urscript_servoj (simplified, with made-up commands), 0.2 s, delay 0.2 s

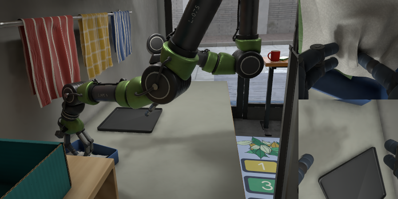R joints -18 -8 119 16 -110 20, 456 -64 171, 58 24 -78, 81 -11 57, 100, tips 0 -59 146, 12 58 147, -12 58 147. L joints -11 21 63 -7 -56 -166, 605 125 35, -20 0 -98, 98 1 -20, 25, tips 0 21 145, 12 -21 146, -12 -21 147. Torso joints 714. Base. Camera 55 799 515, 35 -88 -33, -93 -35 -6
right: servoj([-0.3102, -0.1464, 2.0830, 0.2803, -1.9177, 0.3455])
right: rq_move(54)
right: set_thumb([0.000, -0.059, 0.146])
right: set_index([0.012, 0.058, 0.147])
right: set_middle([-0.012, 0.058, 0.147])
left: servoj([-0.1915, 0.3671, 1.1064, -0.1197, -0.9860, -2.8962])
left: rq_move(205)
left: set_thumb([0.000, 0.021, 0.145])
left: set_index([0.012, -0.021, 0.146])
left: set_middle([-0.012, -0.021, 0.147])
set_torso([0.714])
set_base([0.000, 0.000, 0.0000])

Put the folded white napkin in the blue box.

right: rq_move(53)
right: set_middle([-0.012, 0.059, 0.147])
left: servoj([-0.2035, 0.2846, 1.1855, -0.1562, -0.8630, -2.8788])
left: rq_move(211)
left: set_thumb([0.000, 0.020, 0.145])
left: set_index([0.012, -0.018, 0.145])
left: set_middle([-0.012, -0.018, 0.146])
set_base([0.000, 0.000, -0.0001])
